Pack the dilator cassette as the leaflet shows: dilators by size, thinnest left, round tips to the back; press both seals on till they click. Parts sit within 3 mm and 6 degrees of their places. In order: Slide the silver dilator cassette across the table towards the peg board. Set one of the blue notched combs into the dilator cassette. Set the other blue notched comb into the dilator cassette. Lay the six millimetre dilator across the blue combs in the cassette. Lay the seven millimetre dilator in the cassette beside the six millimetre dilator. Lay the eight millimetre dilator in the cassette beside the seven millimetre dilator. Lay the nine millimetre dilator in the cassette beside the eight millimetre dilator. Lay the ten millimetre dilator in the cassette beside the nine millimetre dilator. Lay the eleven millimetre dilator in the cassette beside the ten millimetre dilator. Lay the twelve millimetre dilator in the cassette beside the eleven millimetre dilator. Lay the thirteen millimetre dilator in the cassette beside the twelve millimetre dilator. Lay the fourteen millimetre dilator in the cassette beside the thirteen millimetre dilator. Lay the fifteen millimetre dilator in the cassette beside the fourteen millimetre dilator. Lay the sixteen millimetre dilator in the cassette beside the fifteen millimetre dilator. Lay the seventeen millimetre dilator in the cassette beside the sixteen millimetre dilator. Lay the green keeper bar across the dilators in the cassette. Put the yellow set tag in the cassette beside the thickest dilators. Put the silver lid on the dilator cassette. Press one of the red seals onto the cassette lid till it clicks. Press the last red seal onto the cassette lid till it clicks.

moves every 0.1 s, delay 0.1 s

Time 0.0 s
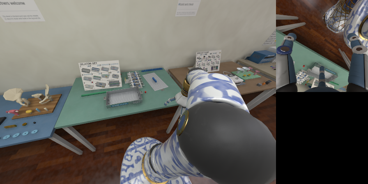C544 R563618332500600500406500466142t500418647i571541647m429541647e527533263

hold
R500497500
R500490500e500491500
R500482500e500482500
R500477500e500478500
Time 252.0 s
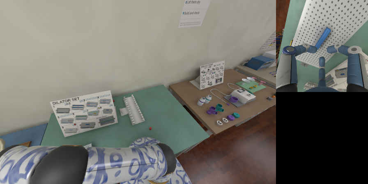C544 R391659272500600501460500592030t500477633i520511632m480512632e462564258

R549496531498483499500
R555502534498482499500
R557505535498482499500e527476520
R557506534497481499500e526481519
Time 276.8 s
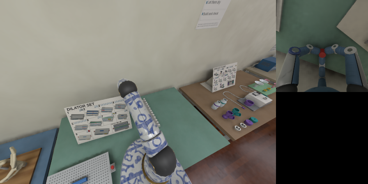C544 R468691401500600500406500465015t500485633i514508633m486508633e488580338

Rt500516488i480489481m520489481
Ri481489483m520489482
hold
hold
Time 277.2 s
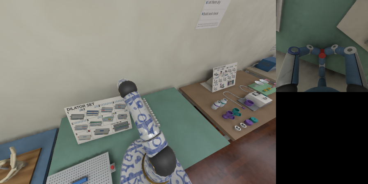C544 R468691401500600500406500465012t500487631i513507631m488507631e488580338

R500485500
R500469500
R498453499500497500500
R494443497500495500500
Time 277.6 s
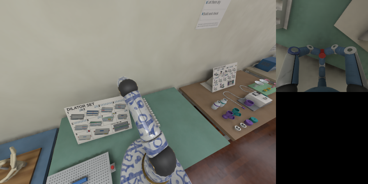C544 R468682401500600500406500465012t500487631i513507631m488507631e488576336

R489438495500493500500e503473480
R486439492499492500500e501477480
R481440488499493500500
R478441485
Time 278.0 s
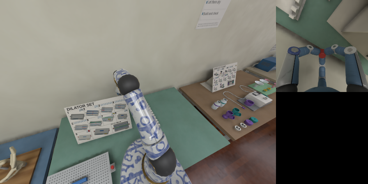C544 R463656398500600500410500456012t500487631i513507631m488508631e490565328

R474444480500501500500
R472448476499506500500
R470452471499511500500
R468456467499515499500
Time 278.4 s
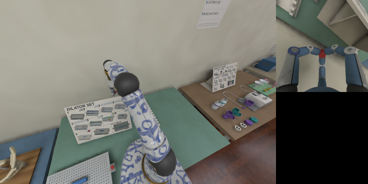C544 R452633389499600501409500460012t500487631i513507631m488508631e490556319

R466461461499519499500
R465466457499522500500
R466474453499524500500
R467482449499525500500
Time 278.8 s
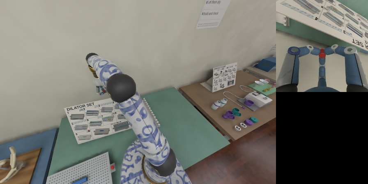C544 R438617372500600501401500488012t500487631i513507631m488508631e487551308

R467491446499526500500
R469497444499525500500
R472504443499525500500e494493470
R474509443499524500500
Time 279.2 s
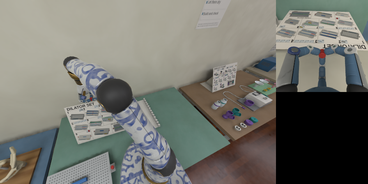C544 R424614349500600501403500525012t500487631i513507631m488508631e485547296

R474513442499523500500m519487483
R475516444500523500500
R477519444500523500500
R478520444499522500500
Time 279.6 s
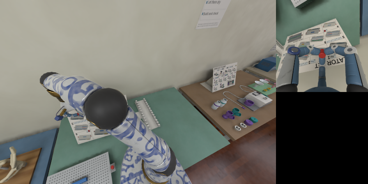C544 R413620325500600501418500557012t500487631i513507631m488507631e482545284

R478521444499521501500
R477523445500521501500
R478524446500521500500
R478524446499521500500
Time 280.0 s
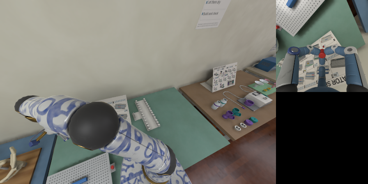C544 R403630301500600501439499579012t500487631i513507631m488507631e478547275

R478525446499521501500e484514474
R479526446500521501500
R478525446500521501500
R478525446499520501500
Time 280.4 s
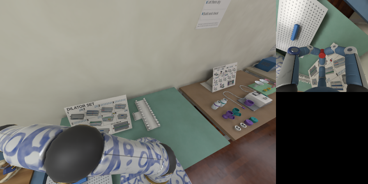C544 R394641278500600501466499594012t500487631i513507631m488507631e471553264

R477526446499520501500
R477527448500520500500
R477529449500520500500
R479532452499518501500
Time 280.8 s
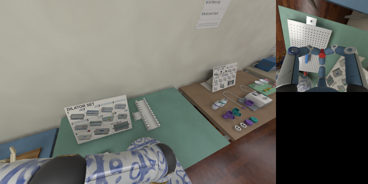C544 R384652255500600501496499600012t500487631i513507631m488507631e462564253

R483532463499514501500
R488529475499510501500
R493522487499506501500
R497516494500503501500
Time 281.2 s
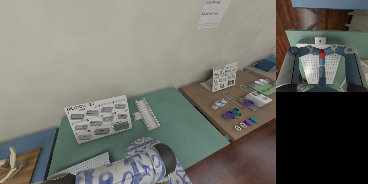C544 R377665241500600501515499599012t500487631i513507631m488507631e455579245

R499510498500501501500
R499506500
R500503501i481489484m518486482
hold
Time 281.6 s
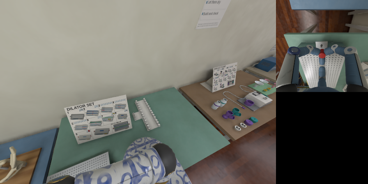C544 R376669240500600501517499599012t500487631i513507631m488507631e454582244

hold
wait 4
R500501500
R499502499
R499504499499499500500
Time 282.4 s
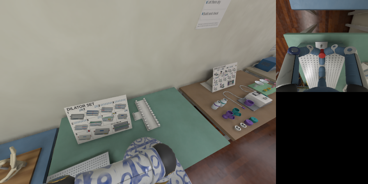C544 R376669240499600501516500599012t500487631i513507631m488507631e454582244

R499505499
R500505500
R500505500
R500505500
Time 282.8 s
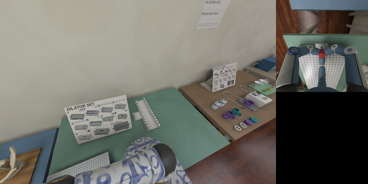C544 R376671239499600500515500599012t500487631i513507631m488507631e453583245

R500505500
R501505500
R501505500
R500505500
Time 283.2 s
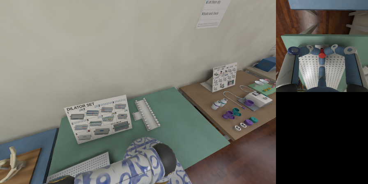C544 R376674239499600500515500599012t500487631i513507631m488507631e453584245

R500505500
R500506501
R500505501
R500504501
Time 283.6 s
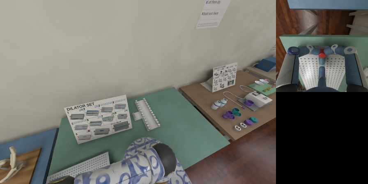C544 R376676239499600500515500599012t500486631i513507631m488507631e453585245

hold
R500500500t500515488i482489485
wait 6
R499501501
R499504501
R500506501
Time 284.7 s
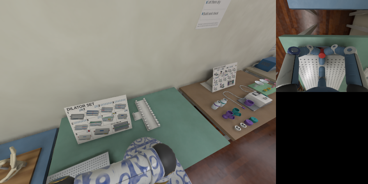C544 R376677239499600500515500599012t500486631i513507631m488507631e452586244

R500508501
R500510501
R500512501
Rt500515490i480489484m520489483
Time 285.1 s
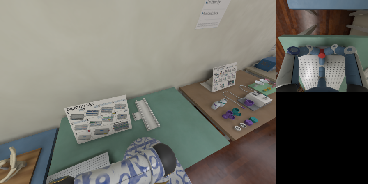C544 R375677239499600500515501599012t500486630i513507630m488507630e452586244

R499511501
hold
hold
R499509501
R499506501
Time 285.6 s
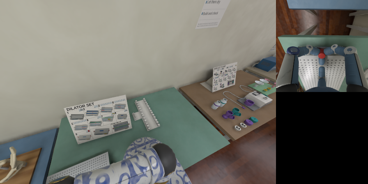C544 R375677239499600500515501599013t500486630i513507630m487507630e451586244

R499503501
R499501501
R499499501
R499497501
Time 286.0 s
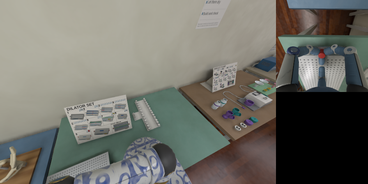C544 R376677239499600500515500599012t500486631i513506630m488507631e452586245

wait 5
R500500500
hold
hold
hold
Rt500510493i487493490m513493490
Rt500502499i497499499m503498499
Rt500499500i501500500m499500500
Rt500498500i501501500m499501500
Rt500498500i502501500m498501500
Rt500497500i502501500m498501500
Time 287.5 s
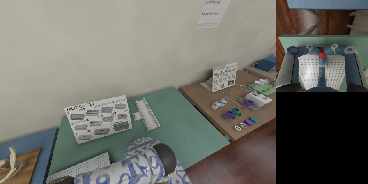C544 R376677239499600500515500599015t500484632i514507631m486507631e452585244

Rt500496500i504502500m496502500
Ri502501500m497502500
Ri502502500
Ri501501501m499501501
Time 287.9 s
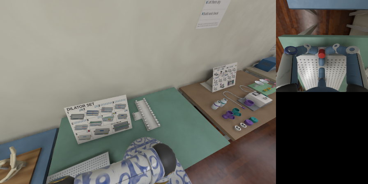C544 R376677239499600500515500599023t500480632i517509631m483509632e452585244

Rt500499501i501501501m499501501
Ri501501501
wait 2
R500487500t500496500i504503500m496502500
R500475501t500490500i509505500m491505500
R505470502t500487503i513508505m487508505
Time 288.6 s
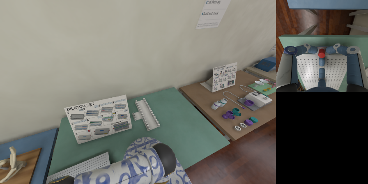C544 R376675239499600500515500599027t500478633i518510632m482510632e453585245

R510470504t500486509i515509512m484509512
R515466505t500486512i512507512m488507512
R517463506
R515467506501500499500
